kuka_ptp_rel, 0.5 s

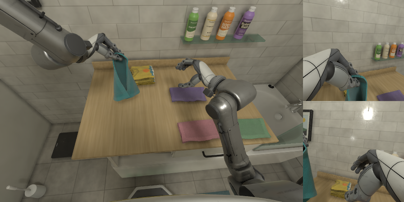R joints 7 18 -10 143 20 -66 39, 554 -141 1204, 45 55 -70, 85 -5 52, 59, tips 12 13 134, 25 88 135, 7 88 135, -11 89 131. L joints 134 48 -143 130 166 42 15, 614 107 1274, 22 -66 -72, -96 0 -29, 0, tips 16 -39 136, 26 -53 135, 6 -53 136, -11 -51 132. Torso joints 896. Base. Head -5 52. Camera 130 25 1590, 61 -7 -79, -8 -100 2

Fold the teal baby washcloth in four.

R: GRIP(59.3)
